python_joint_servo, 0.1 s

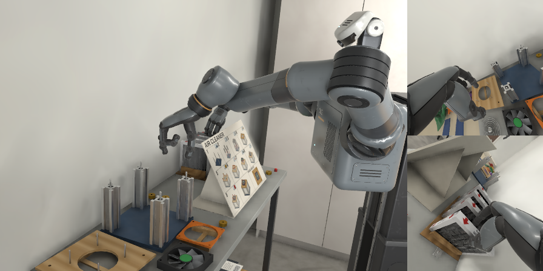R joints 42 72 -11 14 98 -95 -124, 426 -717 152, 23 -11 -97, 42 91 -1, 15, tips 17 28 124, 25 60 124, 6 60 125, -14 59 121. L joints 123 78 -113 128 77 -51 69, 559 119 354, 0 -1 -100, -98 20 0, 31, tips 17 -13 124, 26 -79 125, 6 -43 74, -13 -40 67. Torso joints 746. Base. Camera 502 1084 697, -1 -96 -29, -100 0 6
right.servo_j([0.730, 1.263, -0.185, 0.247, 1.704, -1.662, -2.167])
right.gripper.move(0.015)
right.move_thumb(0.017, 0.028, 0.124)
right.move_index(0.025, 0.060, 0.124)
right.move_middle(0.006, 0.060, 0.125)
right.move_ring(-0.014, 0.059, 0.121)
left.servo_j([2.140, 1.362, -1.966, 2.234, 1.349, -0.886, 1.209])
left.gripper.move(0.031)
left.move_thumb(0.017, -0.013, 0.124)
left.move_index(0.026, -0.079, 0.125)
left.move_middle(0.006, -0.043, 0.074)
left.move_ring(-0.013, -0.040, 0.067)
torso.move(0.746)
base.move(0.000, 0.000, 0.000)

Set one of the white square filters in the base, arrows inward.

right.servo_j([0.689, 1.265, -0.137, 0.291, 1.695, -1.664, -2.142])
right.gripper.move(0.000)
right.move_thumb(0.018, 0.041, 0.121)
right.move_index(0.025, 0.055, 0.123)
right.move_middle(0.006, 0.056, 0.124)
right.move_ring(-0.014, 0.057, 0.120)
left.move_thumb(0.016, -0.013, 0.124)
left.move_middle(0.006, -0.044, 0.074)
